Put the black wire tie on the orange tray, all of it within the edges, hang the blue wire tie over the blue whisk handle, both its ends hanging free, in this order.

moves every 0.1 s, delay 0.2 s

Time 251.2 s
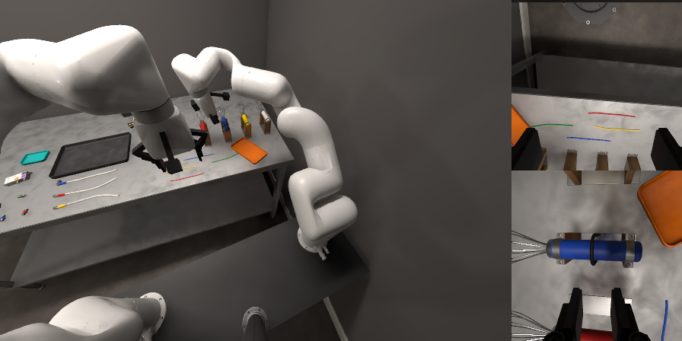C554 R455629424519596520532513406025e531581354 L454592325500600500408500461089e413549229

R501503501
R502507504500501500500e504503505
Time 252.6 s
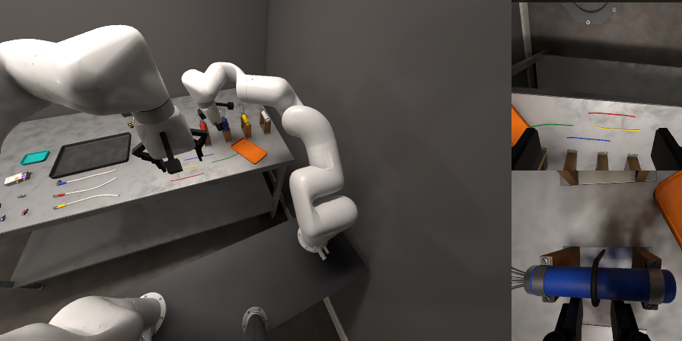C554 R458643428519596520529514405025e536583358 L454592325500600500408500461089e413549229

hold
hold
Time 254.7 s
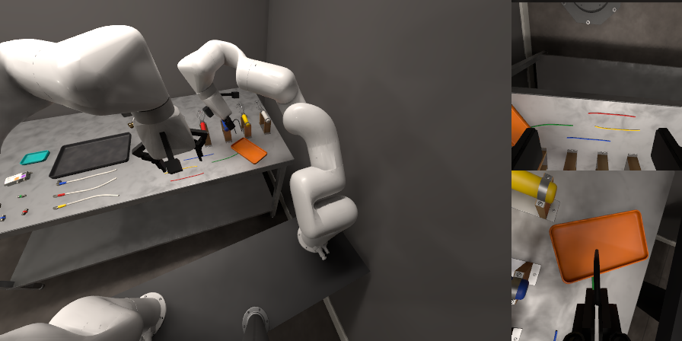C554 R477626404544589492555466424003e535578354 L454592325500600500408500461089e413549229

R517523482487489490500
R516521484487490491500
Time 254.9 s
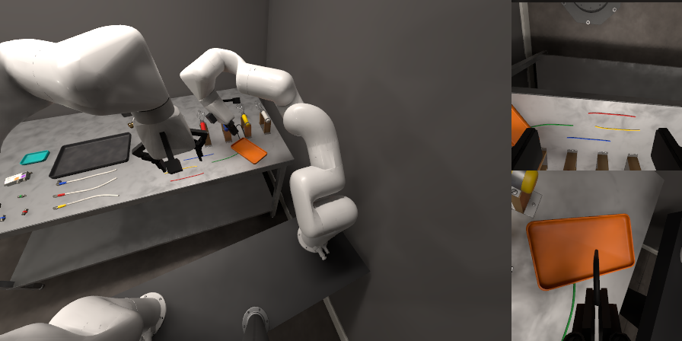C554 R481631400551585486558455432003e535580356 L454592325500600500408500461089e413549229

R512516486489492493500
R509512490493494494500
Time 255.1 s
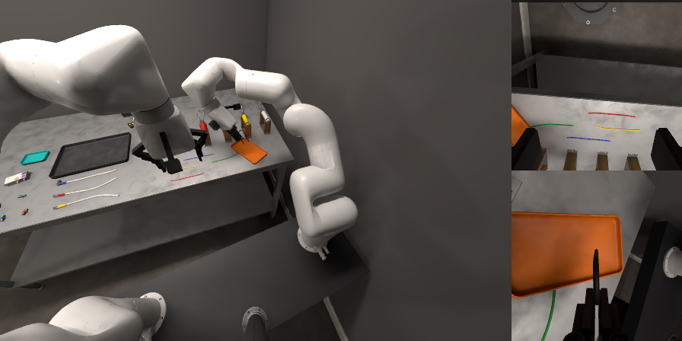C554 R484636397558580483559444442003e536581357 L454592325500600500408500461089e413549229

R505507495496497497500
R501502498
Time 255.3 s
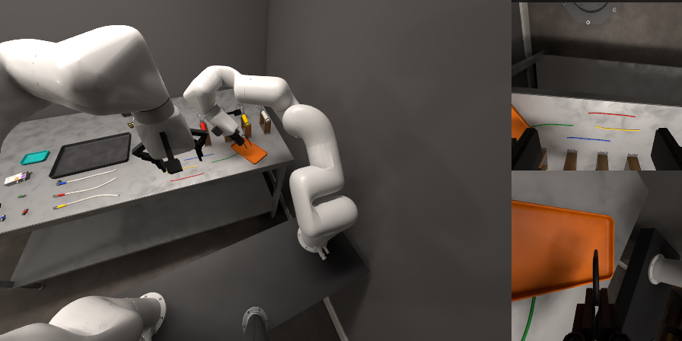C554 R487639393563575480560436451003e536583358 L454592325500600500408500461089e413549229

hold
hold
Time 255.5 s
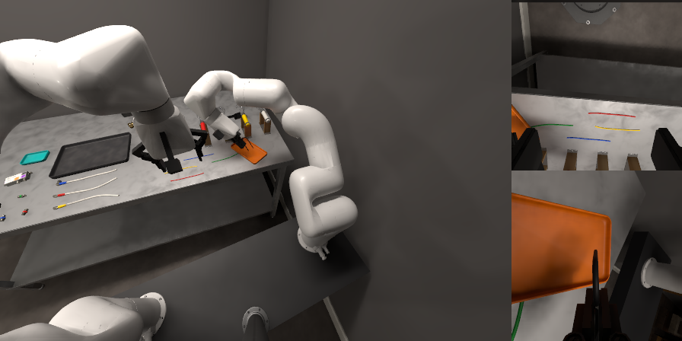C554 R488641392566572480559433455003e535584358 L454592325500600500408500461089e413549229

R500506500
R500512500
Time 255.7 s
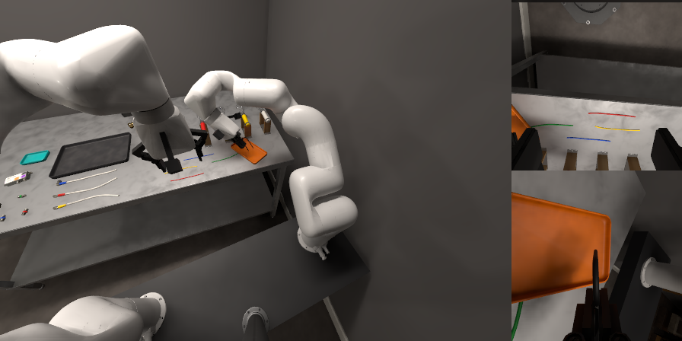C554 R488641392566572479559433455003e535583358 L454592325500600500408500461089e413549229

R501517501
R501517501
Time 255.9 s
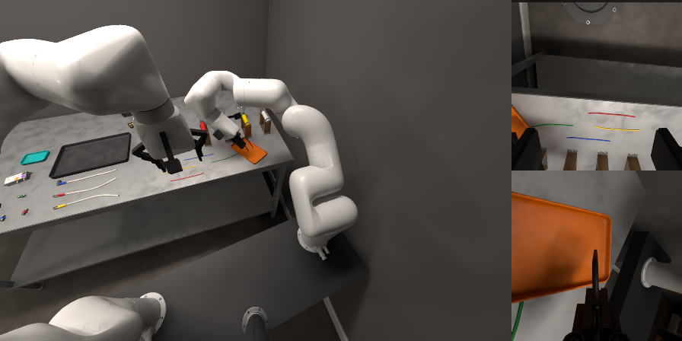C554 R488642392566572480559433455003e536584358 L454592325500600500408500461089e413549229

R500515500
R499512500500500500519
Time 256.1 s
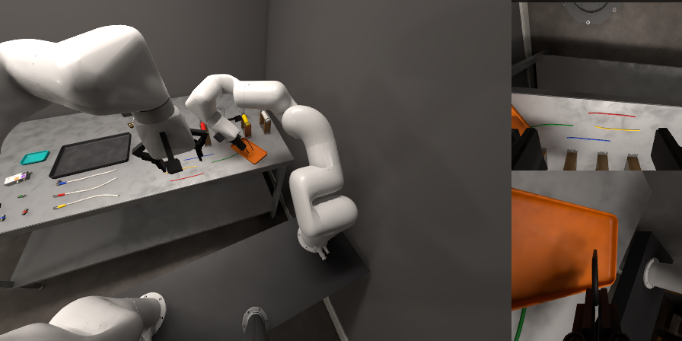C554 R488645392566572479559433455003e536584359 L454592325500600500408500461089e413549229

R500506500
hold
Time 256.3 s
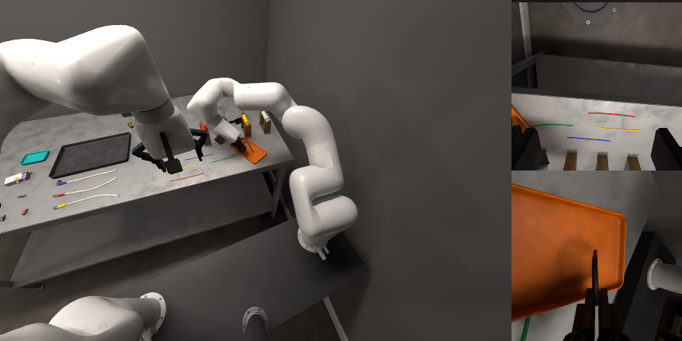C554 R489649392566572479559433455003e536585360 L454592325500600500408500461089e413549229

hold
hold
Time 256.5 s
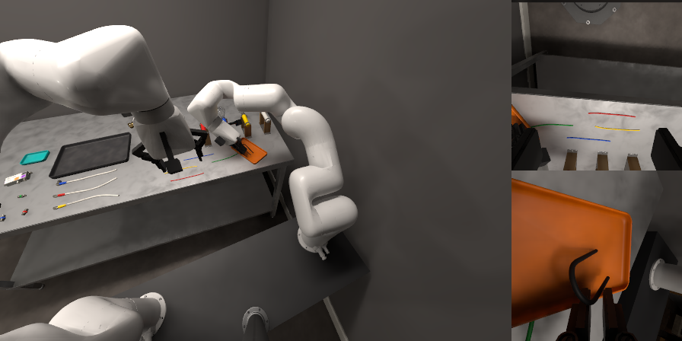C554 R489651392566572479559433455018e536586360 L454592325500600500408500461089e413549229

hold
hold
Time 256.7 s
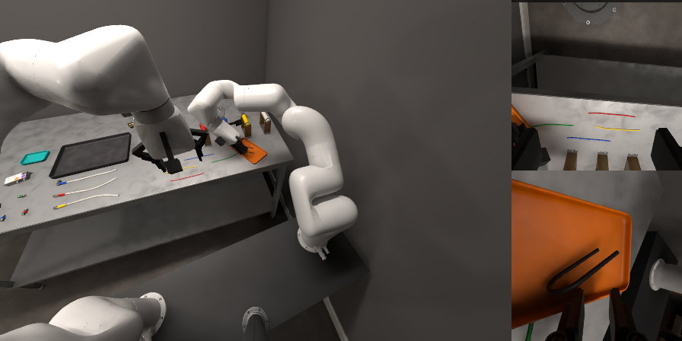C554 R489650392566572479559433455022e536586360 L454592325500600500408500461089e413549229

hold
hold
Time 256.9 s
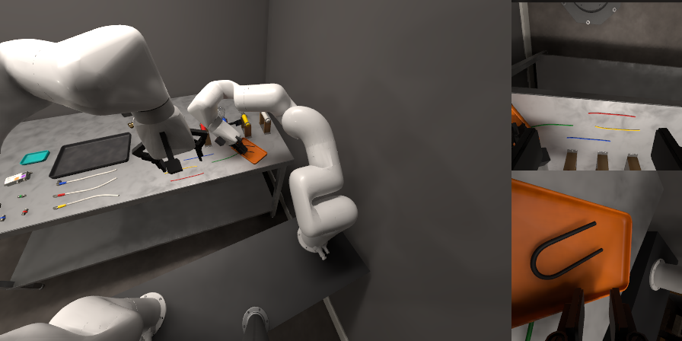C554 R489650392566572479559433455022e536586360 L454592325500600500408500461089e413549229

hold
hold
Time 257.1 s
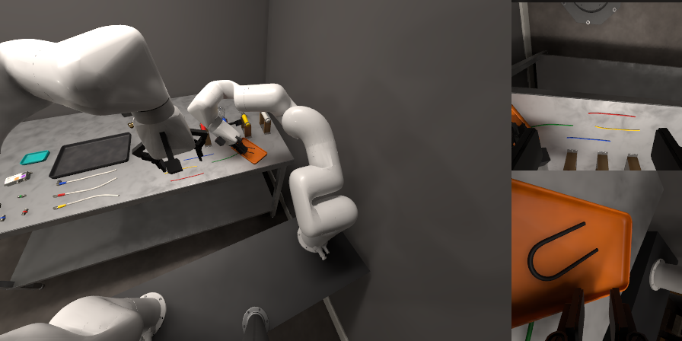C554 R489650392566572479559433455022e536586360 L454592325500600500408500461089e413549229

hold
R495498504
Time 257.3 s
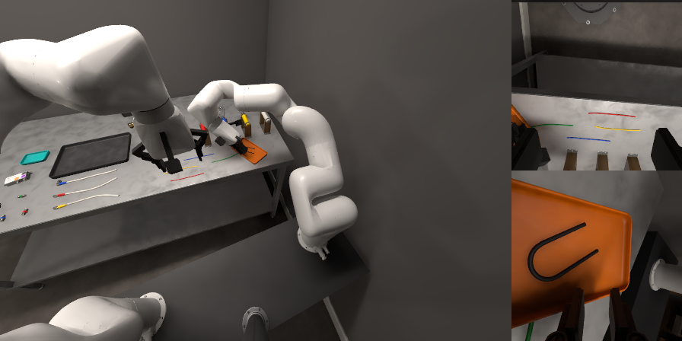C554 R489650392566572479559433455022e536586360 L454592325500600500408500461089e413549229

R490496508
R485493511501501501500
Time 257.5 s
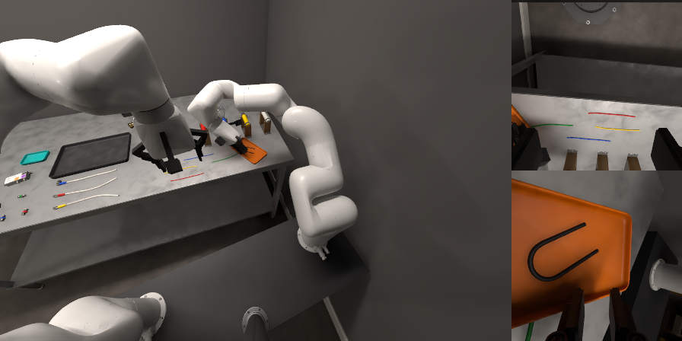C554 R489650392566572479559433455022e536586360 L454592325500600500408500461089e413549229

R483490513502503502500
R483485512505506505500
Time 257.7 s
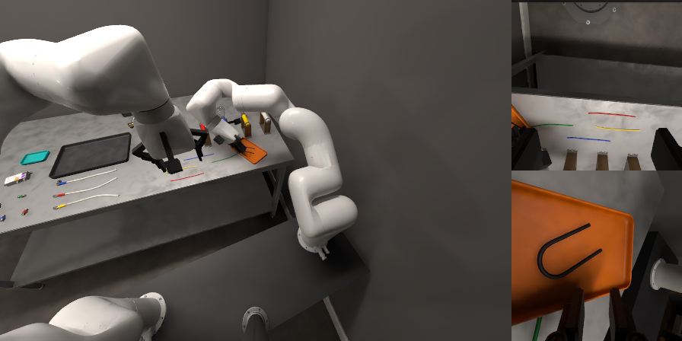C554 R486649394566572479559433455022e533587359 L454592325500600500408500461089e413549229

R483483508507509509500
R482483505509512511500e507493500
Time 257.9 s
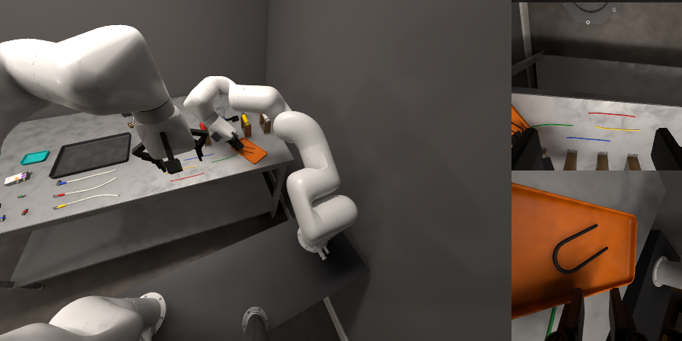C554 R483647397564574479559435452022e528590358 L454592325500600500408500461089e413549229

R479488499508512511500
R476496493508512510500
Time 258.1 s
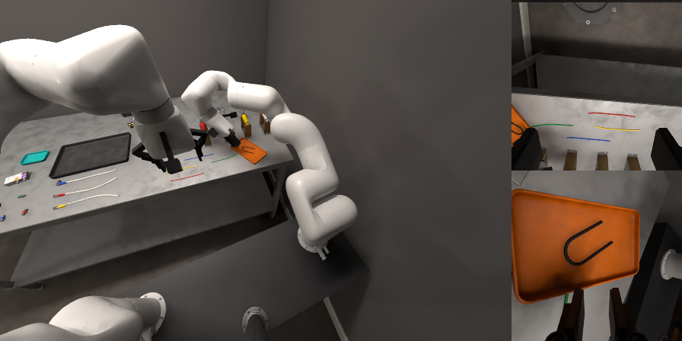C554 R479644399558578479559441445022e528589357 L454592325500600500408500461089e413549229

R474497491509512511500
R472499489508512511500
